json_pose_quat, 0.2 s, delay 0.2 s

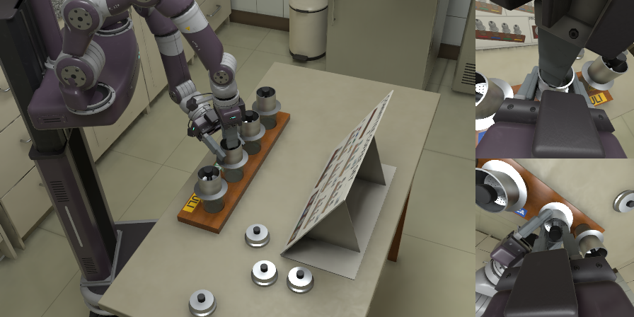R 415 -224 160, 0 1 -100, 31 -95 -1, 31. L 415 -223 120, 58 -68 -45, -76 -65 0, 59. Base. Camera 483 -1380 1137, -3 74 -67, 100 -2 -7
{"right": {"position": [0.415, -0.224, 0.160], "rotation": [0.004, -0.988, -0.157, 0.000], "gripper": 0.031}, "left": {"position": [0.415, -0.223, 0.120], "rotation": [0.220, 0.772, -0.356, 0.478], "gripper": 0.059}, "base": [0.000, 0.000, 0.000]}

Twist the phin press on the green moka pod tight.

{"right": {"position": [0.415, -0.223, 0.160], "rotation": [0.001, -0.823, -0.567, 0.000]}, "left": {"rotation": [0.221, 0.771, -0.356, 0.479], "gripper": 0.051}}
